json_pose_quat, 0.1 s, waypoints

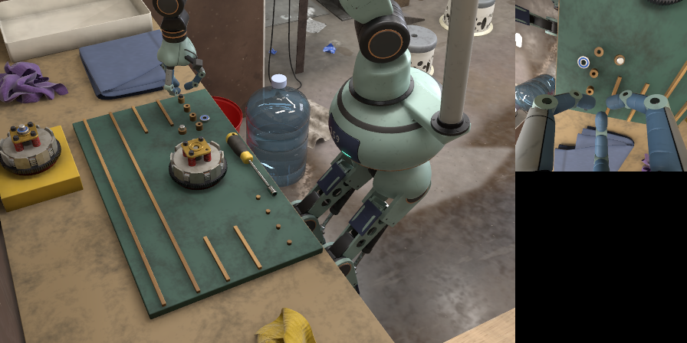R 415 -209 108, 0 1 -100, 96 -27 0, 18, tips 0 -18 133, 15 8 133, -15 9 132. Base. Camera 785 989 940, -33 -67 -67, -90 44 0
{"arm": {"position": [0.415, -0.209, 0.108], "rotation": [0.002, -0.798, -0.602, -0.003], "gripper": 0.018, "thumb": [0.000, -0.018, 0.133], "index": [0.015, 0.008, 0.133], "middle": [-0.015, 0.009, 0.132]}, "base": [0.000, 0.000, 0.000]}

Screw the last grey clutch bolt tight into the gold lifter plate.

{"arm": {"position": [0.397, -0.270, 0.091], "rotation": [-0.001, -0.548, -0.837, -0.003], "gripper": 0.019, "middle": [-0.014, 0.009, 0.132]}}
